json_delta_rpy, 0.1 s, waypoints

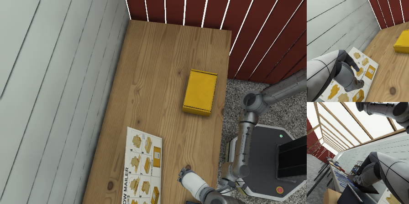R 444 418 117, 24 81 -53, 14 51 85, 0, tips 18 45 134, 18 58 135, 7 48 70, -11 45 62. L 601 269 303, 15 -9 -98, -86 49 -17, 17, tips 15 -27 134, 17 -74 136, 7 -47 80, -11 -44 71. Base. Camera 659 328 1388, 13 -31 -94, -98 -18 -7

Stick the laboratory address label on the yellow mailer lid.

{"right": {"position": {"x": 0.2, "y": -4.9, "z": 16.9}, "rotation": {"roll": -0.1, "pitch": 0.0, "yaw": 0.3}, "thumb": {"thumb_x": 0.5, "thumb_y": 4.5, "thumb_z": -1.8}, "index": {"index_x": 0.9, "index_y": -3.4, "index_z": -1.9}, "middle": {"middle_x": 0.0, "middle_y": 0.6, "middle_z": -0.4}, "ring": {"ring_x": 0.0, "ring_y": -0.4, "ring_z": 0.6}}, "left": {"position": {"x": 0.7, "y": 0.5, "z": -0.6}, "rotation": {"roll": 0.0, "pitch": 0.1, "yaw": 0.0}, "thumb": {"thumb_x": -0.3, "thumb_y": 0.1, "thumb_z": 0.0}, "index": {"index_x": -0.1, "index_y": -0.2, "index_z": 0.0}, "middle": {"middle_x": 0.0, "middle_y": -0.1, "middle_z": 0.1}, "ring": {"ring_x": 0.0, "ring_y": 0.2, "ring_z": -0.6}}, "base": {"forward": -0.4, "left": -0.3, "turn_left": 0.0}}
